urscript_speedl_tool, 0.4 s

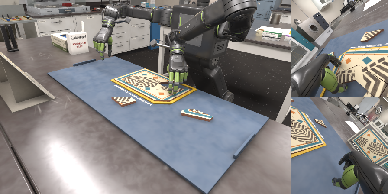R -195 316 976, 0 100 -1, -37 -1 -93, 30, tips 15 15 125, 15 78 125, 6 44 74, -10 40 66, -22 39 60. L 118 367 730, -3 99 -16, 2 16 99, 63, tips 15 -8 124, 24 -85 126, 6 -86 125, -10 -40 66, -22 -39 60. Base. Camera 399, 1 49 87, 100 -2 0

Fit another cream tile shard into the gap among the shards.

speedl(in_tool([0.000, 0.000, 0.000, 0.00, 0.00, 0.00]), a=5) # right
rq_move(175) # right
set_thumb([0.000, 0.000, 0.000]) # right
set_index([0.000, 0.000, 0.000]) # right
set_middle([0.000, 0.000, 0.000]) # right
set_ring([0.000, 0.000, 0.000]) # right
set_little([0.000, 0.000, 0.000]) # right
speedl(in_tool([-0.001, 0.002, -0.018, 0.00, 0.00, 0.00]), a=5) # left
rq_move(90) # left
set_thumb([0.000, 0.000, 0.000]) # left
set_index([0.000, 0.000, 0.000]) # left
set_middle([0.000, 0.000, 0.000]) # left
set_ring([0.000, 0.000, 0.000]) # left
set_little([0.000, 0.000, 0.000]) # left
set_base([0.000, 0.000, 0.000])
